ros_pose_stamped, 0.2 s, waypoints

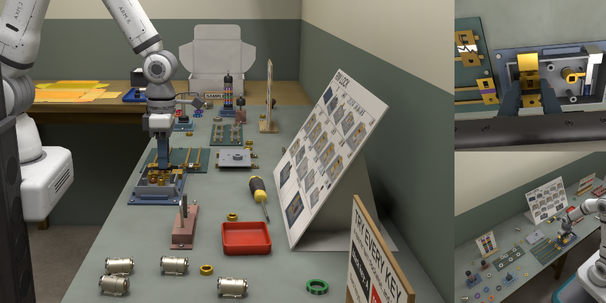R 11 -378 54, 0 0 -100, -100 3 0, 27. Base. Camera -1219 -508 452, 96 -2 -29, -2 -100 0
pose: {position: {x: 0.0110, y: -0.3782, z: 0.0539}, orientation: {x: 0.697, y: -0.717, z: -0.001, w: 0.002}}
gripper: {position: 0.0270}
base: {forward: 0.0000, left: 0.0000, turn_left: 0.000}

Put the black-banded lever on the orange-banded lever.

pose: {position: {x: 0.0115, y: -0.3775, z: 0.0512}, orientation: {x: 0.697, y: -0.717, z: -0.001, w: -0.002}}
gripper: {position: 0.0000}
